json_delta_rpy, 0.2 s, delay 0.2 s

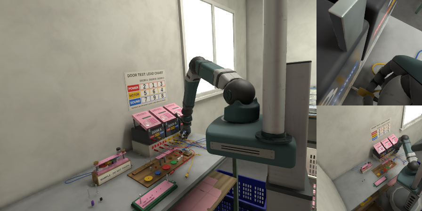R 524 -330 34, 38 43 -82, -19 -83 -52, 0, tips 16 36 107, 19 56 110, 7 45 62. Camera -75 733 527, 58 -79 -18, -81 -57 -10

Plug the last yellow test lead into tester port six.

{"arm": {"position": {"x": 1.1, "y": -0.6, "z": 0.1}, "thumb": {"thumb_x": 0.1, "thumb_y": 0.9, "thumb_z": -0.4}}}
